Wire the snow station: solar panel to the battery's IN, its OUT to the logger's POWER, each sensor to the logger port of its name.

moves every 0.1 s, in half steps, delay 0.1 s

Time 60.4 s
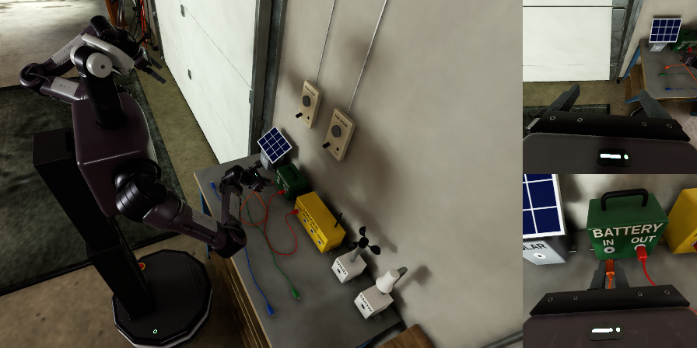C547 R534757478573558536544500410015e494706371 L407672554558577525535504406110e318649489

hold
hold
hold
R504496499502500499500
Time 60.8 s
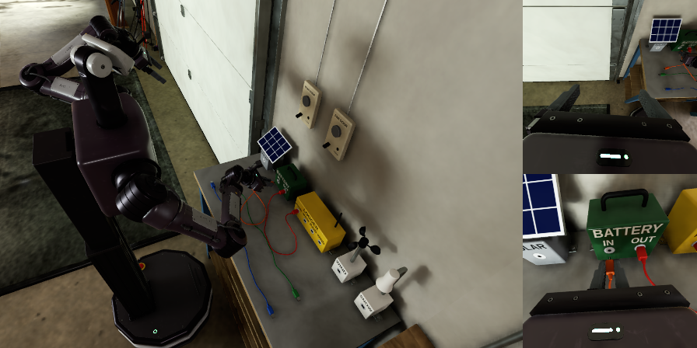C547 R534757479573558536544500410015e494706371 L407672554558577525535504406110e318649489

R511496502
R514496502
R512498503
R511498505
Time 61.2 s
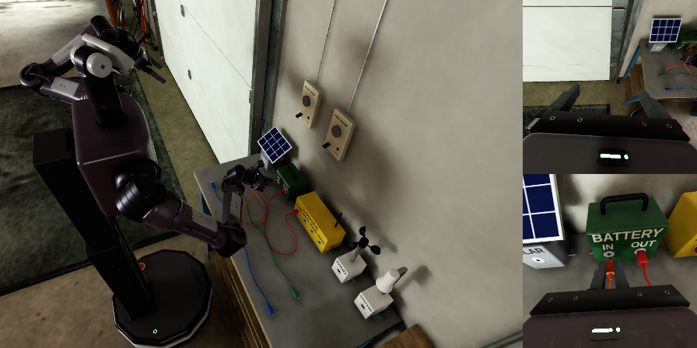C547 R536757479574557536544500410015e494706372 L407672554558577525535504406110e318649489

R510498503
R510498503
R510496503
hold
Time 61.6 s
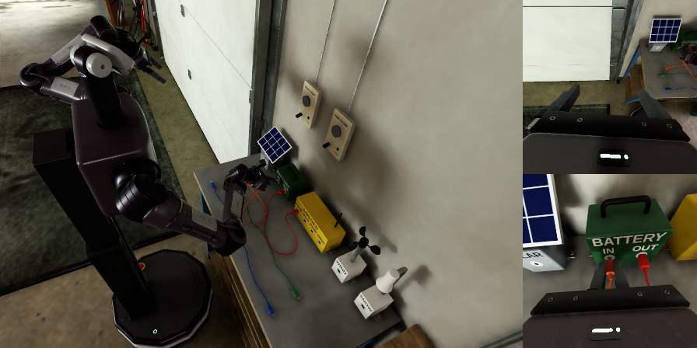C547 R538757480573558536544500410015e493706373 L407672554558577525535504406110e318649489

hold
hold
R512496503
R516496505
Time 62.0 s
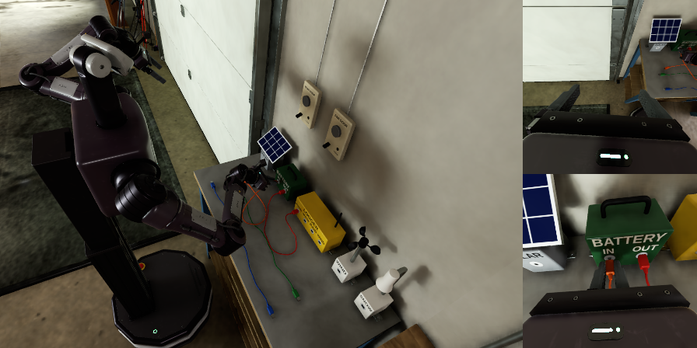C547 R538757481573558536544500410015e493707373 L407672554558577525535504406110e318649489

R520496507
R526496508
R527496510
R527496510
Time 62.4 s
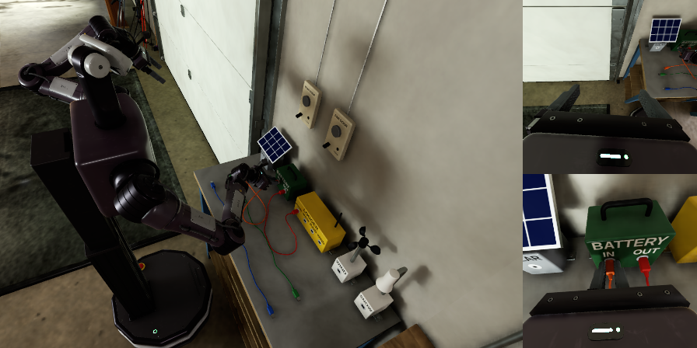C547 R540757481573559535544499410015e493707374 L407672554558577525535504406110e318649489

R528496512
hold
hold
R512496503
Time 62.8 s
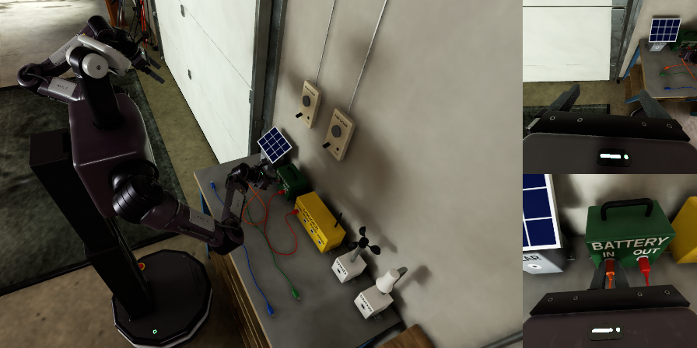C547 R540757481573559535544499410015e493707374 L406672553559577525535504406110e318649489

R500496497505500496515
R498496497
R498496497
hold
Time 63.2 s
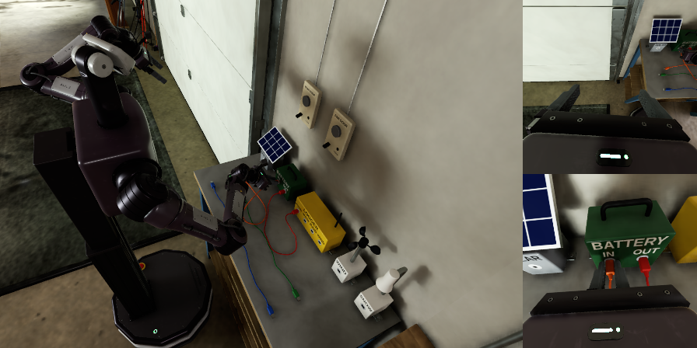C547 R540757481573558536544500410023e494706373 L408672555558578525535504406110e318649489

hold
R498498497500500500500
R496496498
R484484492500496500500
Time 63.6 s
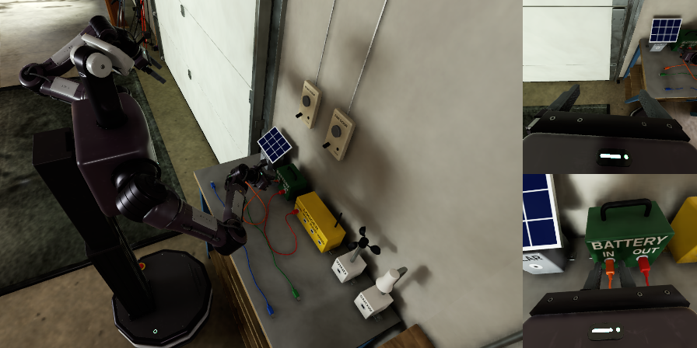C547 R539756481573557536544500410030e494706373 L407672554558577525535504406110e318649489

R471470487500490500500
R468468486500480500500
R470472492500472500506
R469478495500468500500
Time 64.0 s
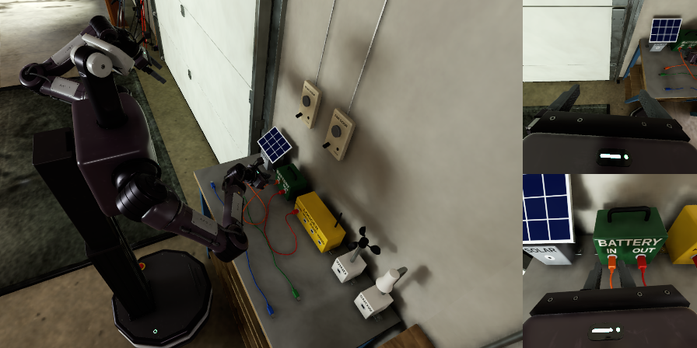C547 R533750479568558546556500417030e495705364 L407672554558577525535504406110e318649489

R466480498500464500500
R463482497500464500500e494498455
R462484498500464500500
R458488501500464500500
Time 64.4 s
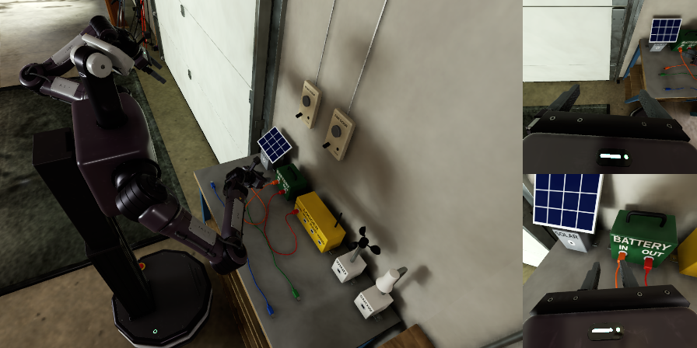C547 R526747479555558560574500433036e494704357 L407672554558577525535504406110e318649489

R458492501500464500500
R458494503500464500500
R456496505500464500500
R456500505501464502500
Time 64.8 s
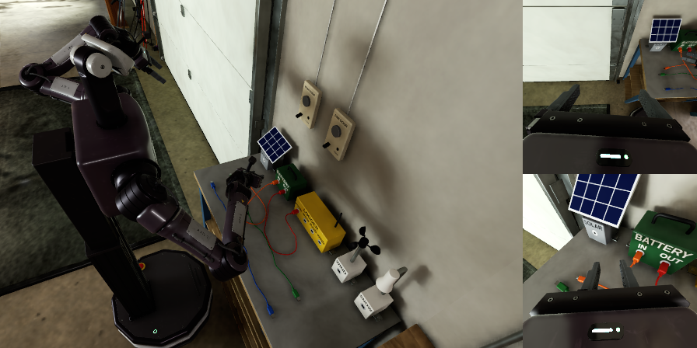C547 R517745480537558573590499456036e495702350 L407672554558577525535504406110e318649489

R458504506501464502500
R459506505500464500500
R458508506500464500500
R459508508500464500500
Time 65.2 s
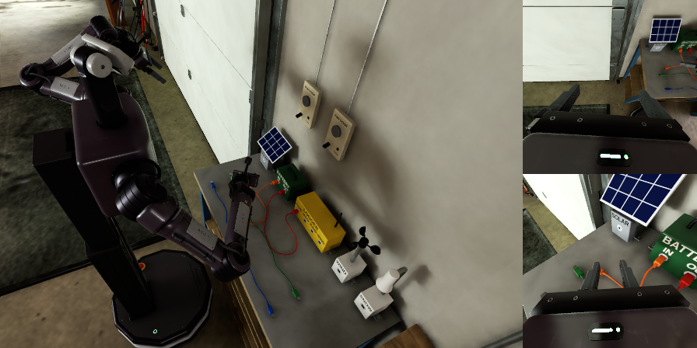C547 R507747481515558580598499482036e497699349 L407672554558577525535504406110e318649489

R459508508500464500500
R460510509500464500500
R463512510500466500500
R463516510500466500500
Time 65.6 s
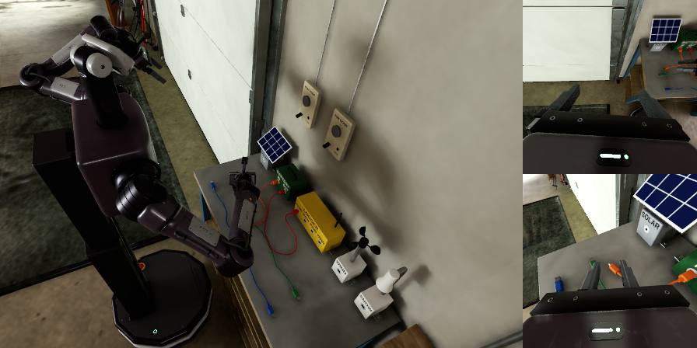C547 R499749484493558581600499509036e499697352 L407672554558577525535504406110e318649489

R464518511500464500500
R469518512500466500500
R475516510500472500500
R481520511500478500500
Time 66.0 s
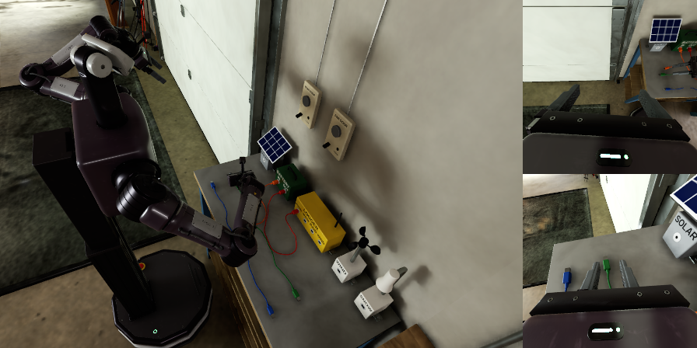C547 R491753487472558577594499534036e501696359 L407672554558577525535504406110e318649489

R487520512500482500500
R492512506
hold
R498500497
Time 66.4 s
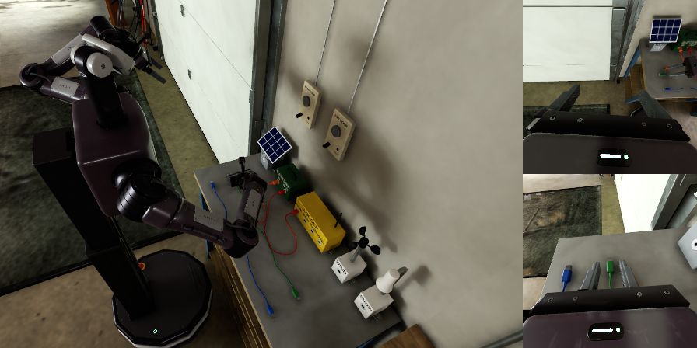C547 R489757489464558573590500544036e502696366 L407672554558577525535504406110e318649489

hold
R499500498
R496512505
R494526512
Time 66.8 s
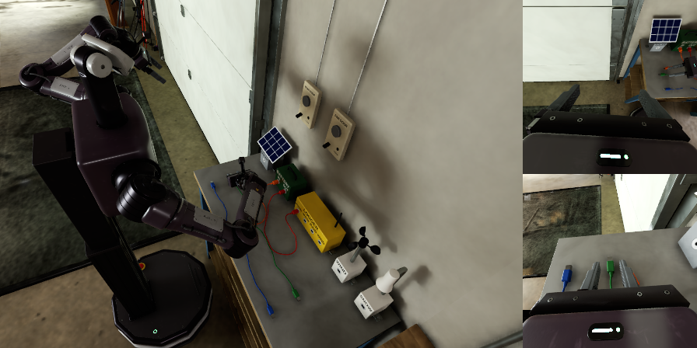C547 R489758490465558574590500544036e502696367 L407672554558577525535504406110e318649489

R492528513498498501500
R493524510
R496518508
R497516502
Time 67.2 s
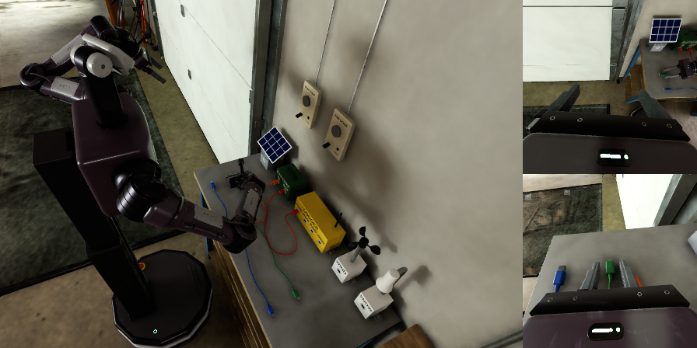C547 R487764492463558573590500545036e501698371 L407672554558577525535504406110e318649489

hold
R499500498
R499498498500500497464
hold
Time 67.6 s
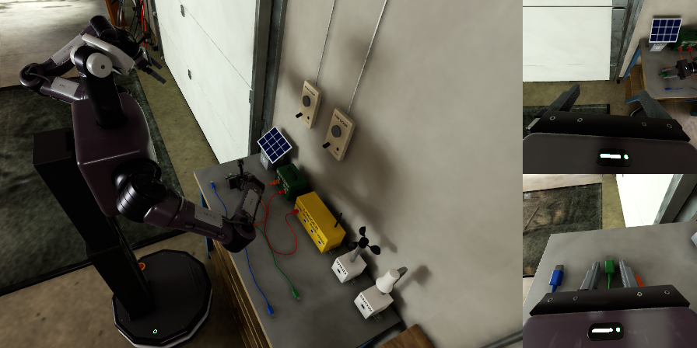C547 R487765493464558573590500545036e500699372 L407672554558577525535504406110e318649489

R499498498500500500500
hold
hold
hold
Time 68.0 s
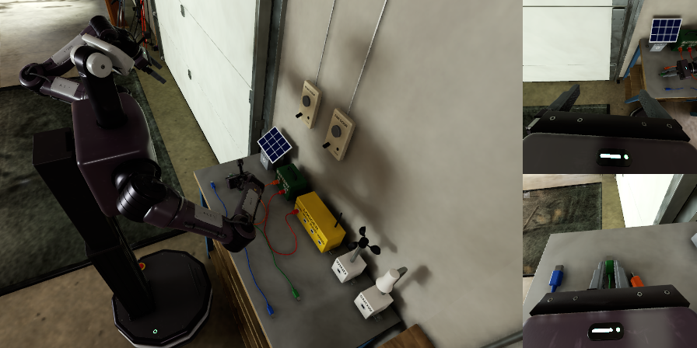C547 R487765493464559573590500545015e500698372 L407672554558577525535504406110e318649489

R500494497500502500500
R502476493500506500500
R505454489500510500500
R508432487500518500500
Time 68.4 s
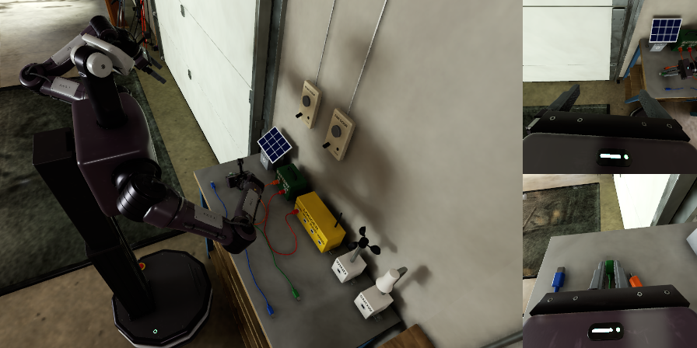C547 R488760492467559574591500541015e501698369 L407672554558577525535504406110e318649489

R511418485500524500500
R513408483502530499500
R516402481503532500500
R522404469501534502500
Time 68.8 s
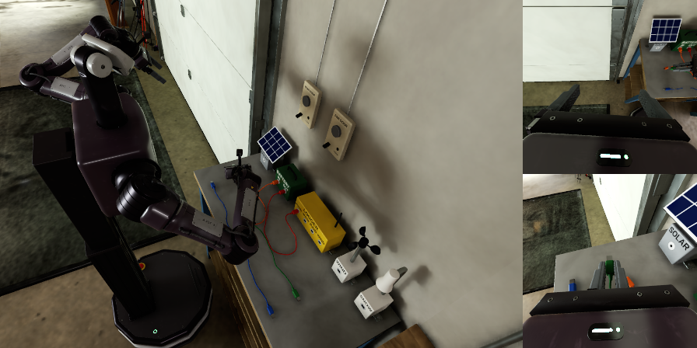C547 R491740489484558580598500520015e502694358 L407672554558577525535504406110e318649489

R531414458500534500500
R544440438500534500500
R557468422500534500500
R561492414500534500500
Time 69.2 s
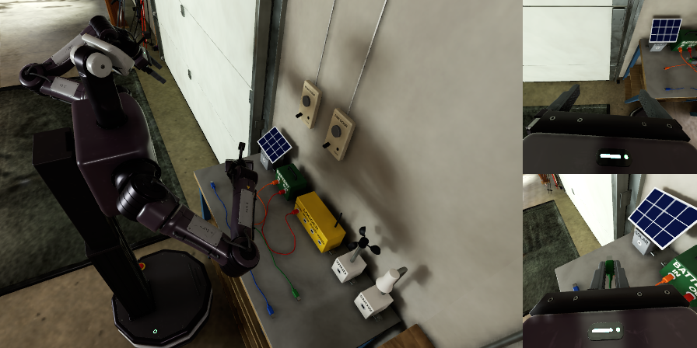C547 R499727479503558581600500496015e503690348 L407672554558577525535504406110e318649489

R562506412500534500500
R564510411502534499500
R564510411502534499500
R561510411500534500500
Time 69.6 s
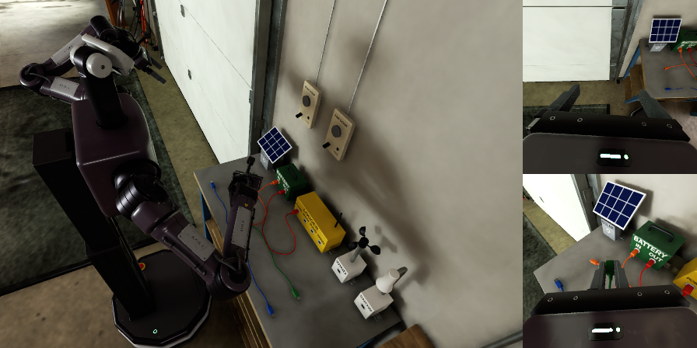C547 R513728459524558578596500471015e497686330 L407672554558577525535504406110e318649489

R561510411500534500500
R563512410500534500500
R563512410500534500500
R563512410500534500500
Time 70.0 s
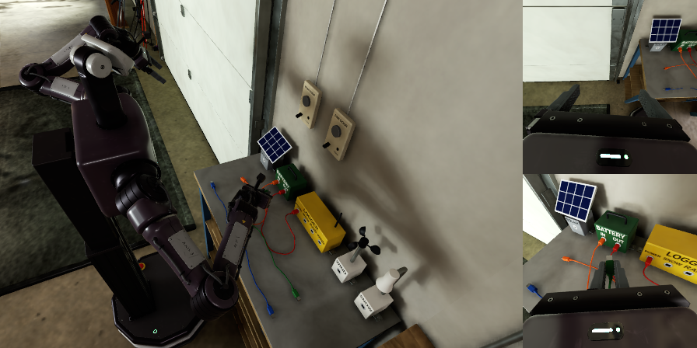C547 R527731440543558569585500447015e490678317 L407672554558577525535504406110e318649489

R564516411499534498500
R565534426499534498500
R566554445500534500500
R562570472502534499500
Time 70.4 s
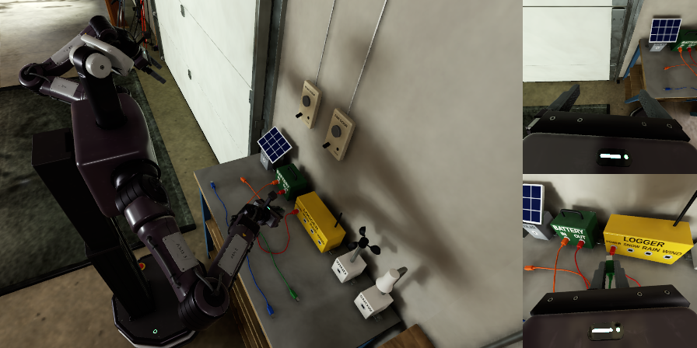C547 R542737423559558555568500427015e485673311 L407672554558577525535504406110e318649489

R554578496500532500500
R544572510500528500500
R541556515499522498500
R533532515499516498500
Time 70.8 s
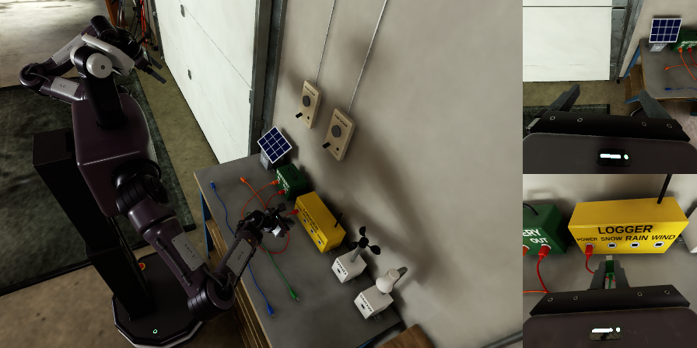C547 R554753422570558541550500413015e487686319 L407672554558578525535504406110e318649489

R528514514500510500500
R518504507
hold
hold
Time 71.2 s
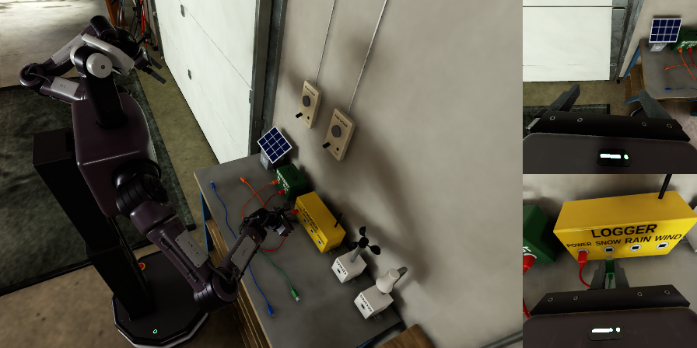C547 R560757424573558536544500410015e489692326 L407672554558577525535504406110e318649489

hold
hold
hold
R504500502502502499500
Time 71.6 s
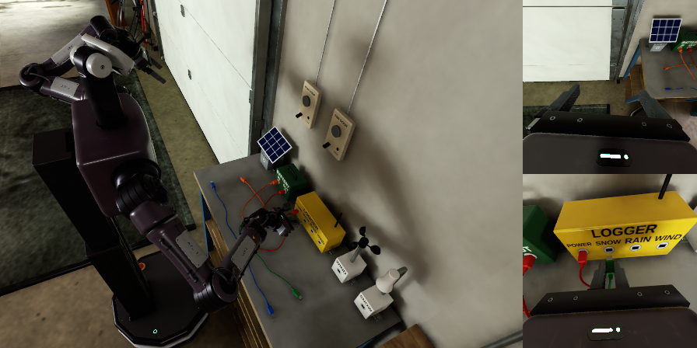C547 R560757424573558536544500410015e489692326 L407672554558577525535504406110e318649489

R510500503
R514498505
R515498507
R514498505
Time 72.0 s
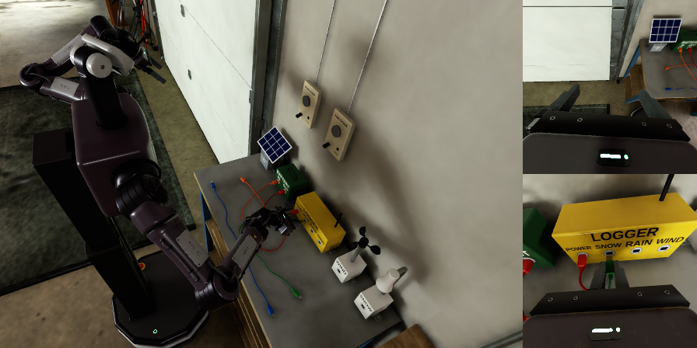C547 R562757426573558536544500410015e490693327 L407672554558577525535504406110e318649489

R510498503
R508498501
R508498501
R507498502
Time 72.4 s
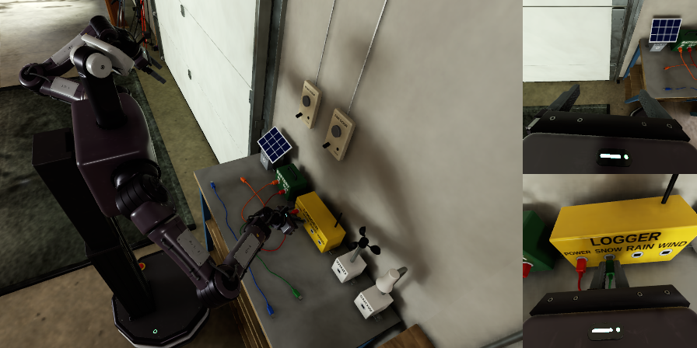C547 R564757427573558536544500410015e491693329 L407672554558577525535504406110e318649489

hold
hold
hold
R510498503
R516498505
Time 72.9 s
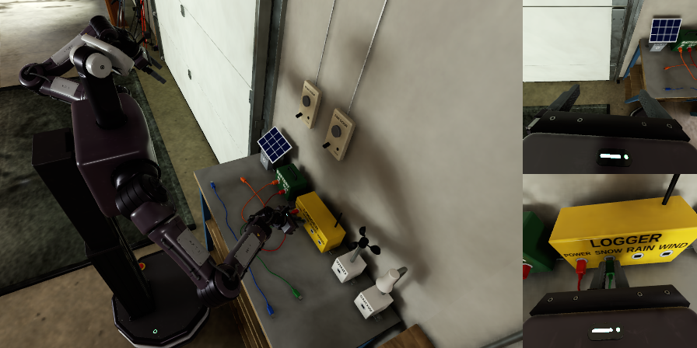C547 R565757427573558535544500410015e491694329 L407672554558577525535504406110e318649489

R520498507
R524498510
R524498510
R527498510
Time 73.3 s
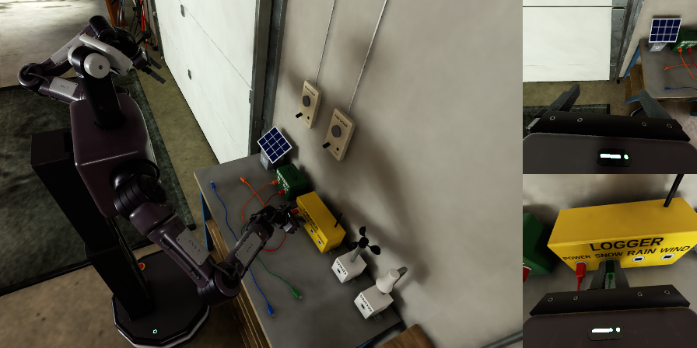C547 R566757428573559535544500410015e492694331 L407672554558577525535504406110e318649489

R528498512
hold
hold
R511498502
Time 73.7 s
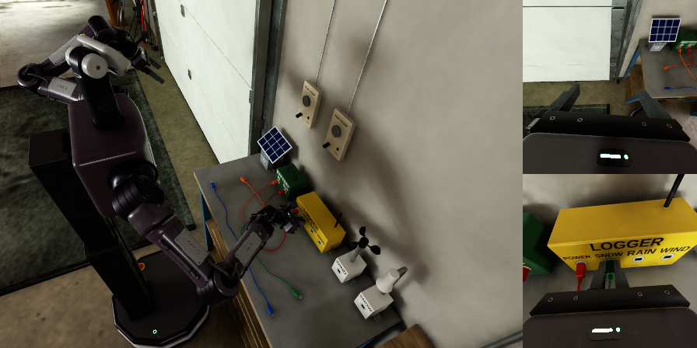C547 R566757428573559535544500410015e492694332 L406672553559577525535504406110e318649489

R498498497503500498515
R495498496
hold
hold
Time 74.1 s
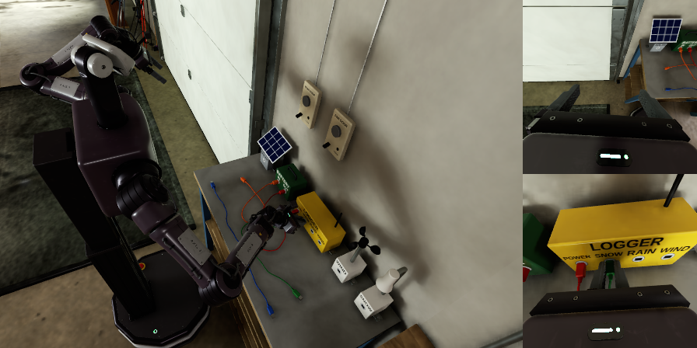C547 R566757428573558536544500410015e491694330 L408672554558578525535504406110e318649489

hold
R496498498
R495496496500502500500
R485482489500504500500
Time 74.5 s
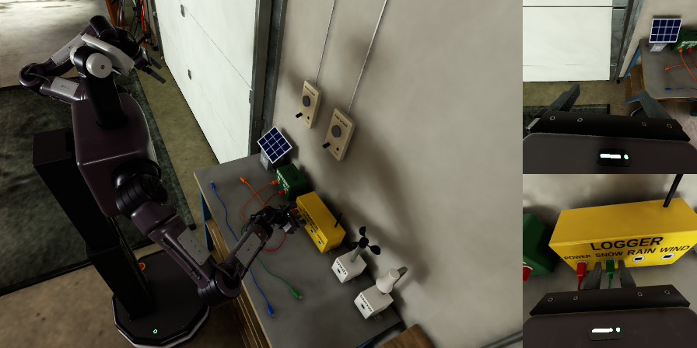C547 R566757428573558536544500410030e491694330 L407672554558577525535504406110e318649489

R471468481500510500500
R467464472500520500500
R469466468500528500506
R475470462500532500500
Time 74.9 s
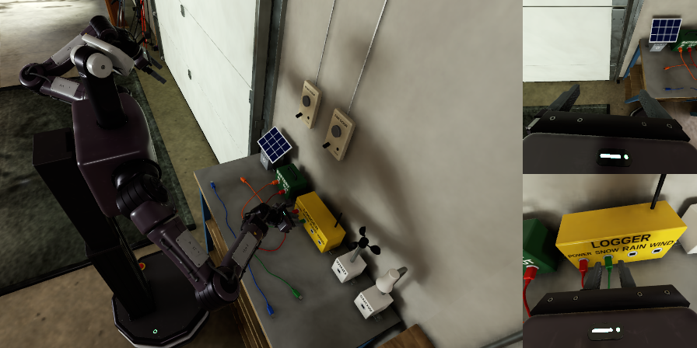C547 R561751424576558530536500407030e490692326 L407672554558577525535504406110e318649489

R477476455500534500500
R480482448500536500500
R483488443500536500500
R488492439500536500500
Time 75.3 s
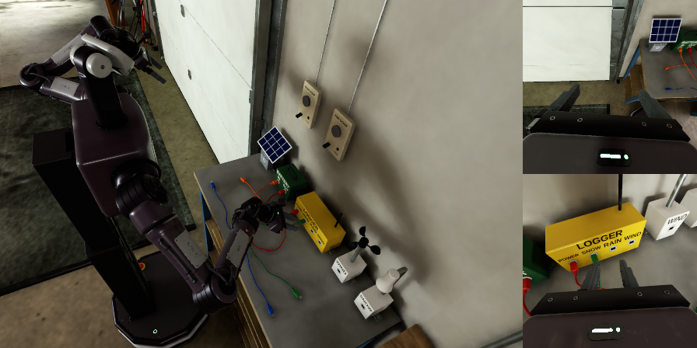C547 R555746414581558509511500401036e489691325 L407672554558577525535504406110e318649489

R491498440500536500500
R494502440499536498500
R495504439499536498500
R497504438500536500500
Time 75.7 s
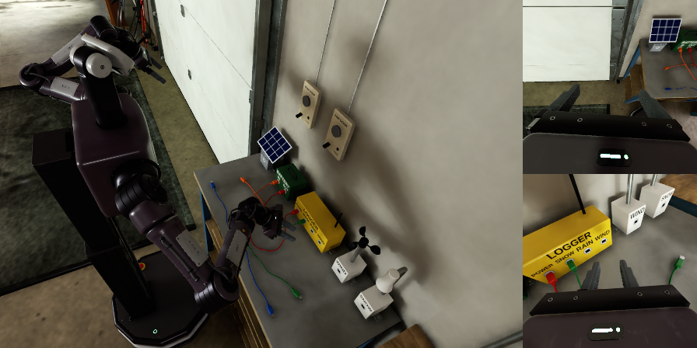C547 R553745401580558487484500401036e491688325 L407672554558577525535504406110e318649489

R495506439501536502500
R494506440500536500500
R496506441500536500500
R496506441500536500500
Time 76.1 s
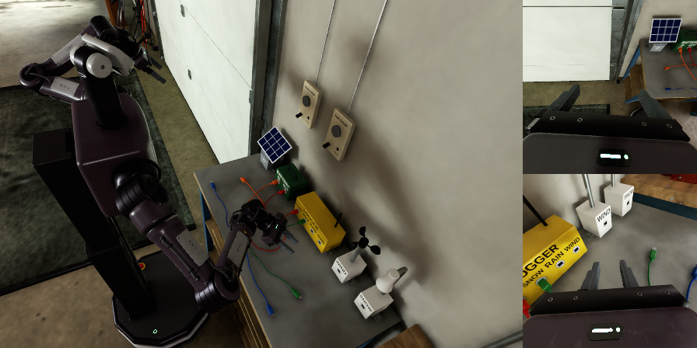C547 R553747388574558466458501409036e491689325 L407672554558577525535504406110e318649489

R494508440500536500500
R495508442500536500500
R495512442500536500500
R496514444500536500500
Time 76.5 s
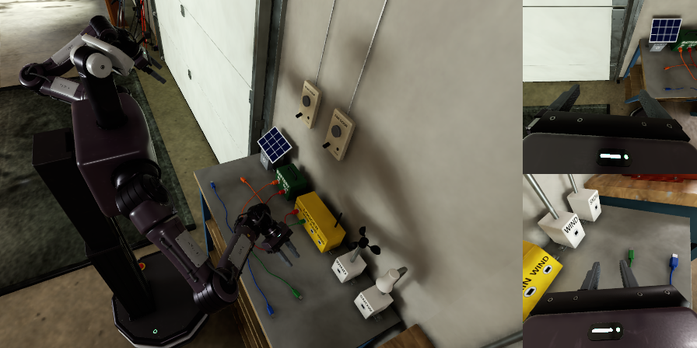C547 R552749375561559447434500425036e489691325 L407672554558577525535504406110e318649489

R497516445500534500500
R497518452500532500500
R499520458500528500500
R501524464500522500500
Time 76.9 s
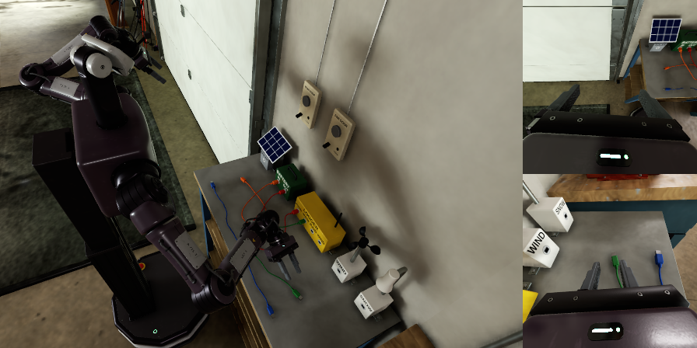C547 R552752364545559433417501444036e488695326 L407672554558577525535504406110e318649489

R503524470500518500500
R503514483500510500500
R501504494
hold
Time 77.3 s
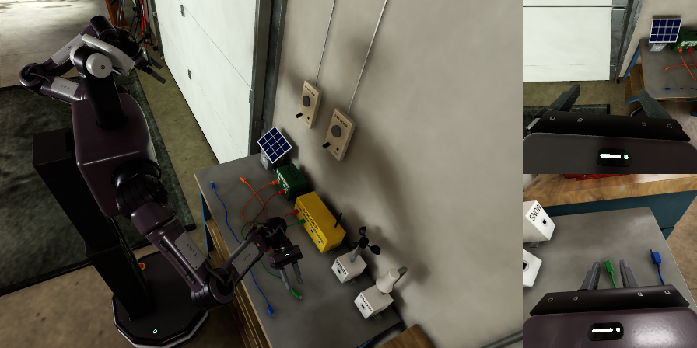C547 R553757358536559427410500456036e487698329 L407672554558577525535504406110e318649489

hold
R502504496500492500500
R504510492500482500500
R504512492500478500500
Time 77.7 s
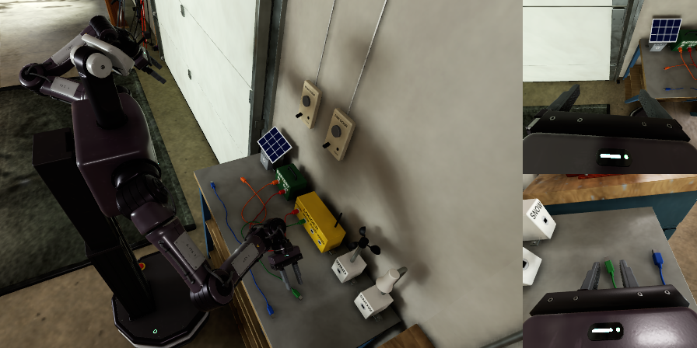C547 R553758358539559429412500452036e486698328 L407672554558577525535504406110e318649489

R504514492500476500500
R506514491500478500500
R505512494500480500500
R504514495500486500500
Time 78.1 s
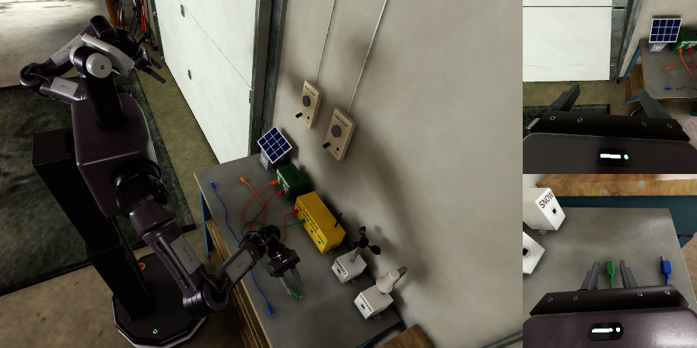C547 R554761356550559436422500438036e483697323 L407672554558577525535504406110e318649489

R504516492500492500500
R502516493500496500500
R501512494
R500506497
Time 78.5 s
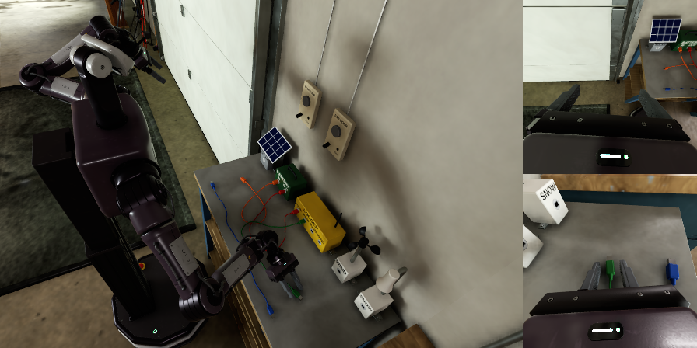C547 R556765355554559439425499434036e480698322 L407672554558577525535504406110e318649489

hold
hold
R499498498502500499464
hold
hold
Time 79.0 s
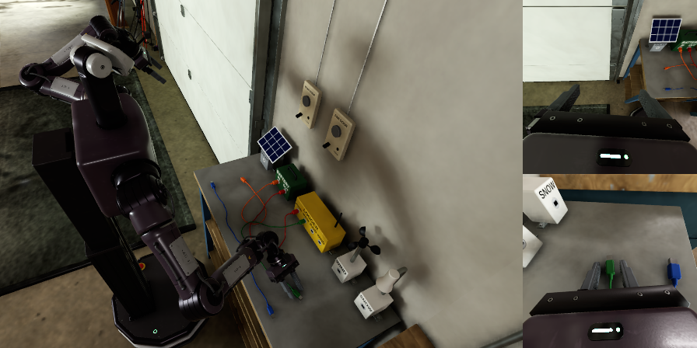C547 R556765355554559440425500434036e480698322 L407672554558577525535504406110e318649489

hold
hold
hold
hold
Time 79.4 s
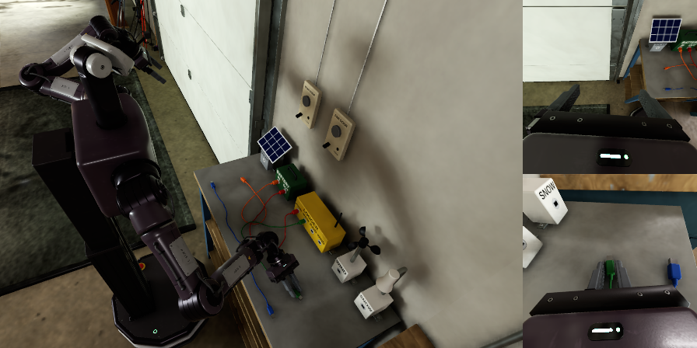C547 R556765355554559440425500434015e480698322 L407672554558577525535504406110e318649489

hold
R499496498500498500500
R497478502500492500500
R495458506500486500500
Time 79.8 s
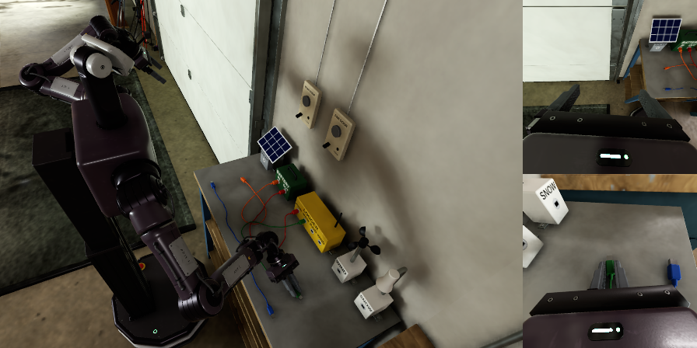C547 R556763355556559441427500432015e480697321 L407672554558577525535504406110e318649489

R498446507500480500500
R504446505500474500500e482478469
R513452498500470500500e463498473
R519458489500472500500e442516475
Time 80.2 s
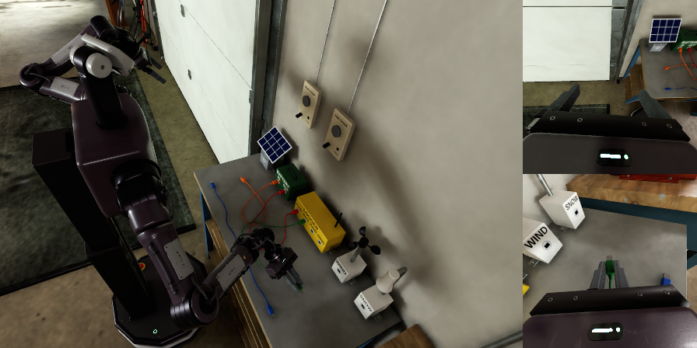C547 R556753356564559451439500421015e477693315 L407672554558577525535504406110e318649489

R527466483499472498500e425532483
R536478474499472498500e417538491
R537488466499474498500
R542492462500472497500
